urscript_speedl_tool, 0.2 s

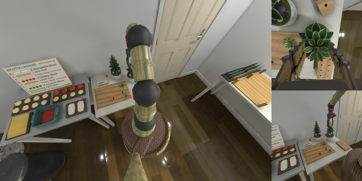R -44 700 746, 0 100 0, 91 0 41, 60. Base. Camera 959, 0 86 51, 100 0 0

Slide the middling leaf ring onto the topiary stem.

speedl(in_tool([0.000, 0.000, 0.000, 0.00, 0.00, 0.00]), a=5)
rq_move(141)
set_base([0.000, 0.000, 0.00])
